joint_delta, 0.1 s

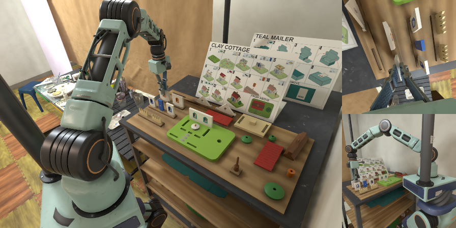R joints -45 51 9 69 -8 60 124, 429 481 80, 0 1 -100, -93 -36 0, 8. Torso joints 309. Base. Camera 113 -353 598, 30 74 -61, 89 -45 -11

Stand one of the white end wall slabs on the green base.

R503476505489502534481492
